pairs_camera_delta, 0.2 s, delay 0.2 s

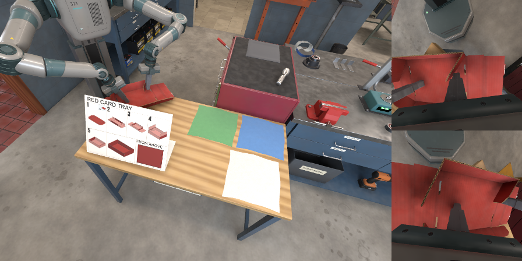R -448 -195 1180, 22 46 86, 83 -55 8, 0. L -329 -295 1240, -27 68 68, 78 -26 57, 0. Base. Camera 1650, 8 -62 -78

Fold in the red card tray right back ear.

R: position x=+0 y=+4 z=+3 rotation rx=-0.2 ry=-0.1 rz=+0.1 grip=+1 | L: position x=-27 y=+2 z=+2 rotation rx=-2.0 ry=+1.7 rz=+3.2 grip=+3 | base forward=+0 left=+0 turn_left=+0.0
